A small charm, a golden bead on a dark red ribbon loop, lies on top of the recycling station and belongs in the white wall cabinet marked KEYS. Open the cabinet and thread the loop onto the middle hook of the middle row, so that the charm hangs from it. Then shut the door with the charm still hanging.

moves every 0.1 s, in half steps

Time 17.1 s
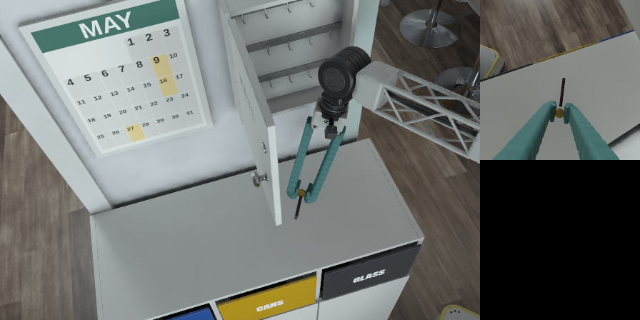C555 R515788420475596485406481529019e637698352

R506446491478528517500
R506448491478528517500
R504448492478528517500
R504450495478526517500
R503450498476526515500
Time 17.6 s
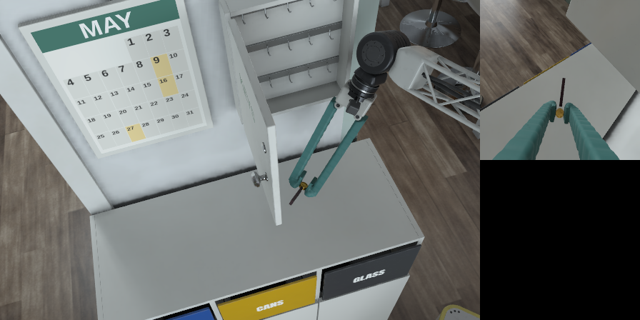C555 R517775418456586474421476556019e648694350

R502452499476526515500
R500452500474524515500
R500454503474524515500
R498454504474524515500
R498454504474524515500
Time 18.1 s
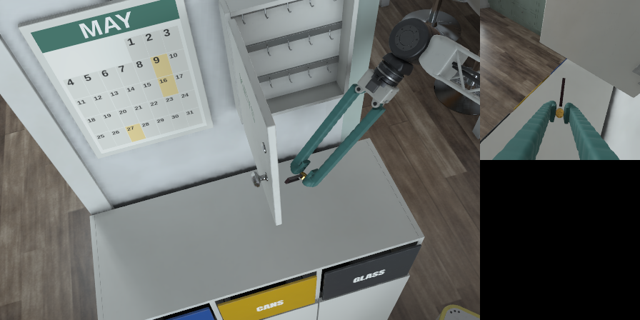C555 R516762419438572468439482577019e656693349

R499456506472522516500
R498456507472522516500
R494458509472522516500
R494456509471520515500
R494454512471520515500
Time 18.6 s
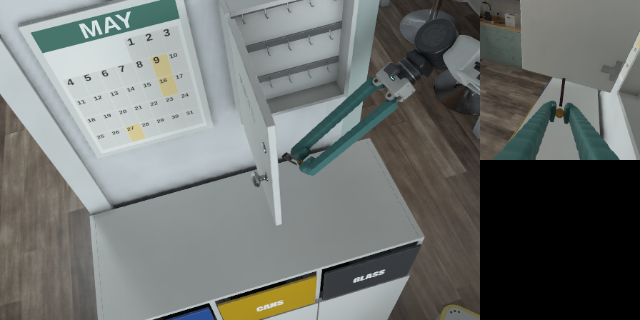C555 R515750421423553465457497590019e662692347

R493454510471518515500
R493454510469518516500
R493454510469518516500
R492454513469518516500
R492452513469518516500
